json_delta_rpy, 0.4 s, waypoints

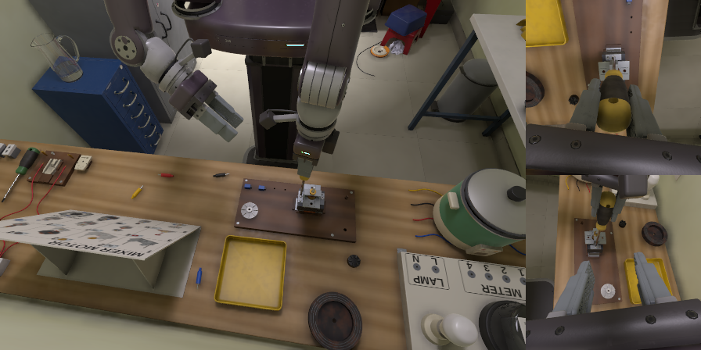R 398 -38 324, 25 75 -62, 92 1 38, 50. L 420 125 243, 1 0 -100, -97 23 -1, 33. Base. Camera 739 89 738, -49 -10 -87, -14 99 -4

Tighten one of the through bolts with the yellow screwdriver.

{"right": {"position": {"x": -0.1, "y": -0.1, "z": 0.0}}, "left": {"position": {"x": 0.4, "y": 0.6, "z": -4.5}, "rotation": {"roll": -0.2, "pitch": -0.1, "yaw": 27.0}, "grip": 0.00}}
